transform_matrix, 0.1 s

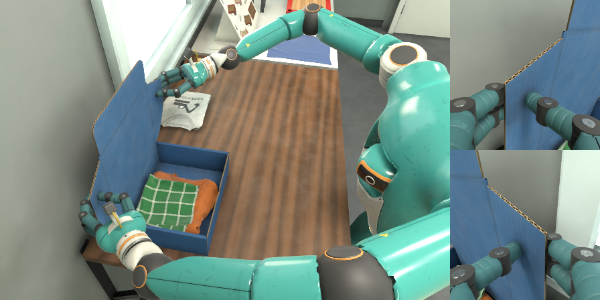R 712 -203 255, 81 56 -18, 57 -82 0, 4, tips 0 -11 145, 12 8 146, -12 11 147. L 751 184 257, 69 -70 -17, -71 -70 0, 4, tips 0 8 145, 12 -11 146, -12 -15 147. Base. Camera 465 564 825, 5 -69 -72, -100 -8 1
right matrix: 0.145 0.565 0.812 0.712 0.104 -0.825 0.556 -0.203 0.984 0.004 -0.178 0.255; gripper: 0.004; thumb: 0.000 -0.011 0.145; index: 0.012 0.008 0.146; middle: -0.012 0.011 0.147
left matrix: 0.120 -0.712 0.692 0.751 -0.122 -0.702 -0.701 0.184 0.985 0.000 -0.172 0.257; gripper: 0.004; thumb: 0.000 0.008 0.145; index: 0.012 -0.011 0.146; middle: -0.012 -0.015 0.147
base: 0.000 0.000 0.000

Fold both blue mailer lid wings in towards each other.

right matrix: 0.154 0.483 0.862 0.704 0.089 -0.875 0.475 -0.197 0.984 0.004 -0.178 0.255; gripper: 0.000; thumb: 0.000 -0.007 0.144; index: 0.012 0.005 0.145; middle: -0.012 0.004 0.145
left matrix: 0.131 -0.648 0.750 0.742 -0.112 -0.762 -0.638 0.178 0.985 0.000 -0.172 0.258; gripper: 0.000; thumb: 0.000 0.004 0.143; index: 0.012 -0.007 0.145; middle: -0.012 -0.011 0.145
